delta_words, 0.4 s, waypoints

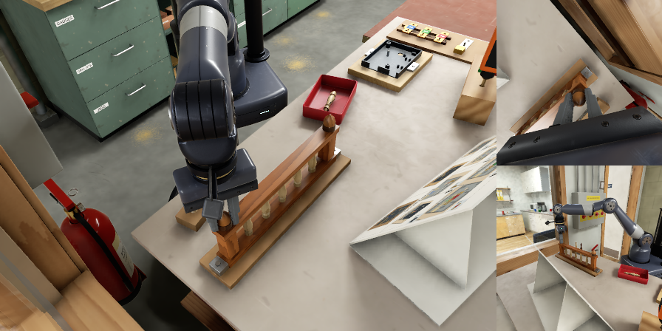R -74 520 380, 0 100 1, -93 0 -36, 24. Camera 1561, -5 72 69, 100 7 0

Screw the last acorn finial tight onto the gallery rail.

R right 0 cw 1 open 10
